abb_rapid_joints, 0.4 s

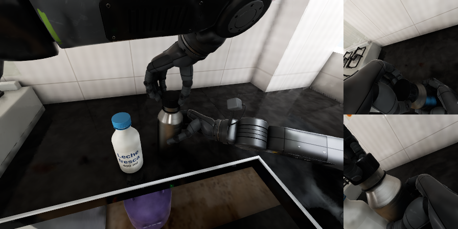R joints 80 74 -79 132 -131 20 -67, 453 -113 93, 8 93 -36, 100 -9 0, 64, tips 16 2 125, 21 80 125, 4 81 125, -14 81 121, -27 78 109. L joints 137 -12 -94 70 97 -107 110, 446 -116 216, 0 0 -100, -82 -58 0, 42, tips 15 -18 124, 21 -76 125, 4 -75 125, -12 -68 122, -27 -71 109. Torso joints 210. Camera 143 -27 407, 75 -23 -62, -26 -96 3
T_ROB_R: MoveAbsJ [80.5,73.8,-78.8,131.8,-131.1,19.8,-67.2], vmax, fine, tool0;
T_ROB_R: g_MoveTo 63.6;
T_ROB_R: Set_thumb [15.8,1.7,124.8];
T_ROB_R: Set_index [20.8,79.9,125.0];
T_ROB_R: Set_middle [3.8,80.7,125.1];
T_ROB_R: Set_ring [-13.8,81.4,121.2];
T_ROB_R: Set_little [-27.5,77.7,109.0];
T_ROB_L: MoveAbsJ [137.4,-12.0,-94.2,69.7,96.7,-107.1,110.2], vmax, fine, tool0;
T_ROB_L: g_MoveTo 42.0;
T_ROB_L: Set_thumb [15.2,-18.1,124.3];
T_ROB_L: Set_index [20.8,-75.7,125.3];
T_ROB_L: Set_middle [4.2,-74.5,125.1];
T_ROB_L: Set_ring [-12.4,-68.1,121.7];
T_ROB_L: Set_little [-27.3,-71.2,109.5];
Set_torso [209.8];

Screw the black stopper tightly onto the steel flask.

T_ROB_R: MoveAbsJ [80.7,73.7,-78.9,131.8,-130.6,20.0,-67.5], vmax, fine, tool0;
T_ROB_R: g_MoveTo 49.1;
T_ROB_R: Set_thumb [16.8,32.7,122.8];
T_ROB_R: Set_index [20.1,62.7,122.2];
T_ROB_R: Set_middle [4.2,71.9,123.4];
T_ROB_R: Set_ring [-13.3,77.8,121.3];
T_ROB_R: Set_little [-27.4,77.9,109.0];
T_ROB_L: MoveAbsJ [136.6,-11.4,-94.0,70.6,97.0,-106.5,112.0], vmax, fine, tool0;
T_ROB_L: g_MoveTo 27.0;
T_ROB_L: Set_thumb [16.2,-39.4,120.2];
T_ROB_L: Set_index [19.8,-62.8,123.4];
T_ROB_L: Set_middle [4.2,-64.7,123.3];
T_ROB_L: Set_little [-27.2,-71.0,109.5];
